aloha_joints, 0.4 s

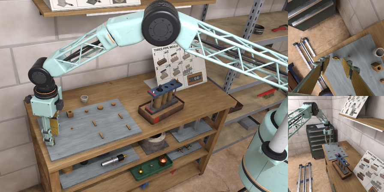R joints -57 70 57 0 54 3, 594 862 69, 0 0 -100, 81 -59 0, 56. Torso joints 236. Camera -273 1015 947, 65 -47 -59, -51 -85 11
[-0.992, 1.214, 0.987, -0.002, 0.942, 0.056, 0.32, 0.236]

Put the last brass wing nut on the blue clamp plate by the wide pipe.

[-0.992, 1.234, 0.990, -0.001, 0.915, 0.053, 0.32, 0.236]
